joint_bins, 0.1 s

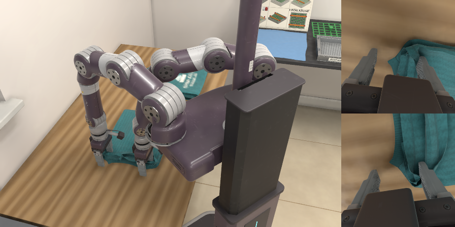R joints -63 73 11 81 2 15 22, 247 187 26, -1 1 -100, 64 -77 -1, 75. L joints 19 63 25 89 -3 3 23, 395 305 27, 0 0 -100, 64 -77 0, 76. Torso joints 832. Base. Camera -606 577 1090, 65 -40 -65, -55 -83 -4

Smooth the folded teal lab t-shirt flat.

128 124 128 131 128 129 128 203 128 128 128 128 128 127 128 205 128 128 128 128
